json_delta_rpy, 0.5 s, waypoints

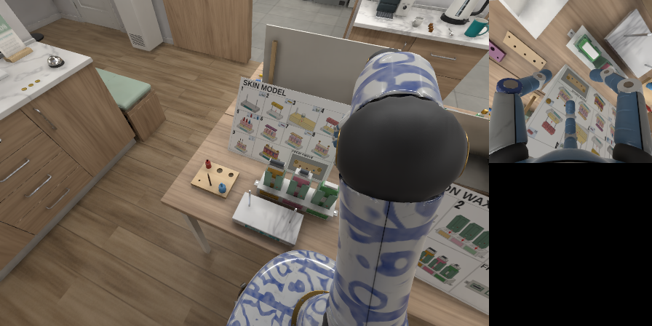R 477 72 240, -4 -8 -100, -21 98 -6, 66, tips 0 -41 147, 36 21 146, -35 20 147. Base. Camera 7 181 732, 53 24 -81, 41 -91 0

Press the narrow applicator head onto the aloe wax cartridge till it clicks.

{"arm": {"position": {"x": 60.0, "y": -103.0, "z": 17.4}, "rotation": {"roll": 2.6, "pitch": -7.0, "yaw": -32.6}, "grip": 0.46, "thumb": {"thumb_x": 0.0, "thumb_y": 0.1, "thumb_z": 0.4}, "index": {"index_x": -0.2, "index_y": -0.2, "index_z": -0.1}, "middle": {"middle_x": 0.7, "middle_y": -0.5, "middle_z": 0.0}}, "base": {"forward": 0.0, "left": 0.2, "turn_left": 0.0}}
